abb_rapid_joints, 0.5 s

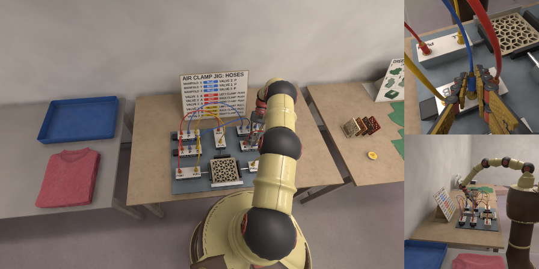R joints 31 78 9 56 0 84 -1, 488 -278 90, -63 38 -68, 51 86 1, 14. Torso joints 435. Base. Camera 46 167 1111, 49 -14 -86, -29 -96 0
MoveAbsJ [31.3,77.8,8.7,55.5,-0.2,84.5,-0.7], vmax, fine, tool0;
g_MoveTo 14.4;
Set_torso [435.2];
Set_base [0.0,0.0,0.0];

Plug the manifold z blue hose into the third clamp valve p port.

MoveAbsJ [31.3,81.3,6.7,51.0,-0.2,87.9,-0.7], vmax, fine, tool0;
g_MoveTo 0.0;
